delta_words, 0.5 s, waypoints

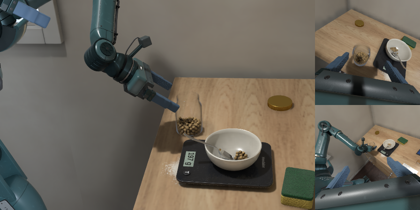R -253 235 761, 49 64 59, 70 12 -71, 110. L -11 561 1004, 76 64 11, 13 1 -99, 105. Camera 1572, -4 50 86, 100 8 0

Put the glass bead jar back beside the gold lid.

R right 0 L left 8 down 18 away 22 ccw 1 tipright 5
